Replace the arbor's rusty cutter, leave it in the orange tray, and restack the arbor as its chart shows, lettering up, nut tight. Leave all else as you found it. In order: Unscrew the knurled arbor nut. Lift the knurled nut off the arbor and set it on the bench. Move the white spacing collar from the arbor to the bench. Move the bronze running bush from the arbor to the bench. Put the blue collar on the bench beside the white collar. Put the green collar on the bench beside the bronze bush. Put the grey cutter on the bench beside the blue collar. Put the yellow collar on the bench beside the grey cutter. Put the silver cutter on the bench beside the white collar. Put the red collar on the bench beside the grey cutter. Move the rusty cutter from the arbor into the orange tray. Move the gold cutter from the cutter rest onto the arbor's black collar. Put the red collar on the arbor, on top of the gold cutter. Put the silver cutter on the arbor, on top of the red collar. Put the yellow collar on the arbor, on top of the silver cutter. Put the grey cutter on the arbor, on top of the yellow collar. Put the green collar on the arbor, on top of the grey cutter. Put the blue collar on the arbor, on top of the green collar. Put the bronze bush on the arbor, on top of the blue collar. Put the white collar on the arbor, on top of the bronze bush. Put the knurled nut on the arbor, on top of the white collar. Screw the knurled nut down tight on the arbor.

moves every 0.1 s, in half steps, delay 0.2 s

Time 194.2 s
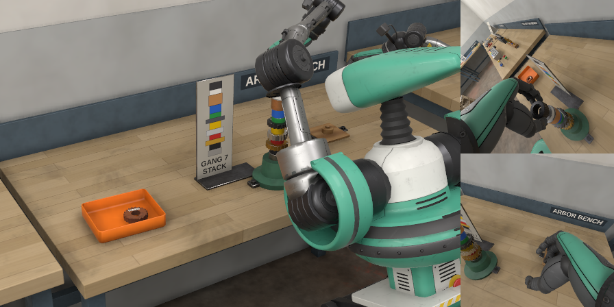C528 R585683692459587473445500584033t515514624i515579625m507543574r490540566l478539560e691673652 L535668663500600500598500522031t515476624i524431625m506431625r490457556l478458551e529630590

L502502499500534500500
L502500499499568498500
L502500499499600498500
L502500499500618500500e397514442
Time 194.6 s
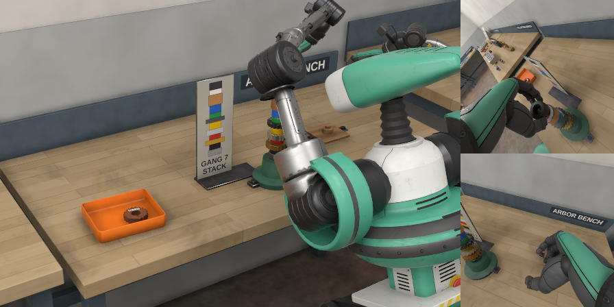C528 R585683692459587473445500584033t515514624i515579625m507543574r490540566l478539560e691674652 L535669663500600500600500506031t515477624i524432625m506431625r490457556l478458551e522629586

L504500499500620500500e388540452
L502500499500620500500
L501500497500618500500
L501500497500618500500
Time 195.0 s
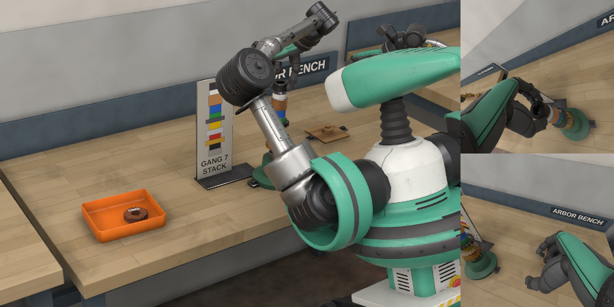C528 R585683692458587473445500584033t515514624i515579625m507543574r490540566l478539560e691673652 L535669663500600499574500433031t515476624i524431625m506430625r490457556l478458551e502635576

L501500497500620500500
L501500497500620500500
L501500497500620500500e470566512
L501500497500620500500
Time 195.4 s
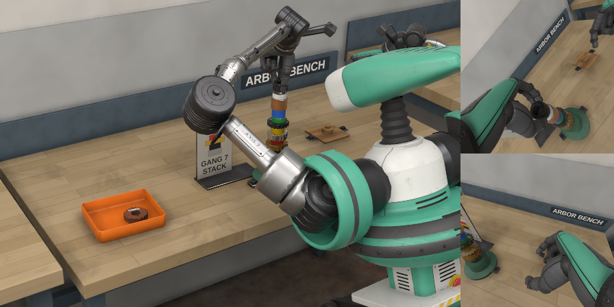C528 R585683692459587473445500584033t515514624i515579625m507543574r490540566l478539560e692673652 L535669662500600500500500400031t515476624i524431625m506430625r490457556l478458551e488649572

L501500497501620502500
R502498499 L499500498501620502500e527536567
Re500502500 L499500498499620503500t503480495e550514575
L499500498498622501500e570500584
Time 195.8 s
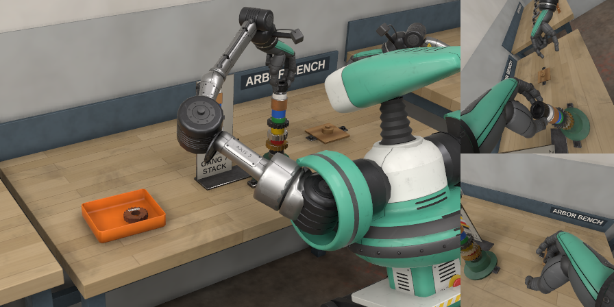C528 R585683692459587473445500584033t515514624i515579625m507543574r490540566l478539560e691674652 L535669662500600500427500432031t515476624i524431625m506431625r490457556l478458551e489659581

Re501492497 L499500498501614502500t502485497i499508499m499508498
L501500497500576500500t500495499i500503499m500503499
L501496497501530502500t499500500i500499500m500499500
L501498497501490502500t498500500i500498500m501498500
